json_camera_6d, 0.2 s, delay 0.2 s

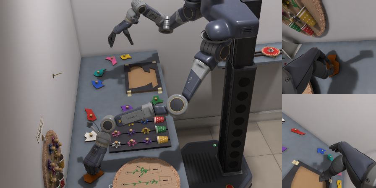R -109 -281 1961, 7 80 59, -99 10 -2, 96, tips 15 -12 123, 21 106 124, 4 106 125, -13 107 122, -28 104 102. L -208 343 1555, 7 80 59, 65 -49 58, 7, tips 15 -30 124, 16 -60 126, 7 -44 74, -10 -40 66, -21 -39 60. Base. Camera 1992, -6 -80 -59
{"right": {"position": [-0.109, -0.281, 1.961], "rotation": [0.078, 0.588, -0.805, -0.995, 0.099, -0.024], "gripper": 0.096, "thumb": [0.015, -0.012, 0.123], "index": [0.021, 0.106, 0.124], "middle": [0.004, 0.106, 0.125], "ring": [-0.013, 0.107, 0.122], "little": [-0.028, 0.104, 0.102]}, "left": {"position": [-0.208, 0.343, 1.555], "rotation": [-0.757, -0.346, 0.554, 0.650, -0.489, 0.582], "gripper": 0.007, "thumb": [0.015, -0.030, 0.124], "index": [0.016, -0.060, 0.126], "middle": [0.007, -0.044, 0.074], "ring": [-0.010, -0.040, 0.066], "little": [-0.021, -0.039, 0.060]}, "base": [0.000, 0.000, 0.000]}

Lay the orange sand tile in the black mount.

{"right": {"position": [-0.109, -0.281, 1.961], "rotation": [0.078, 0.588, -0.805, -0.995, 0.099, -0.023], "gripper": 0.096, "thumb": [0.015, -0.012, 0.123], "index": [0.021, 0.106, 0.124], "middle": [0.004, 0.106, 0.125], "ring": [-0.013, 0.107, 0.122], "little": [-0.028, 0.104, 0.102]}, "left": {"position": [-0.207, 0.345, 1.556], "rotation": [-0.758, -0.346, 0.553, 0.649, -0.488, 0.583], "gripper": 0.000, "thumb": [0.015, -0.036, 0.123], "index": [0.017, -0.050, 0.124], "middle": [0.007, -0.044, 0.073], "ring": [-0.010, -0.040, 0.065], "little": [-0.021, -0.039, 0.059]}, "base": [0.000, 0.000, 0.000]}
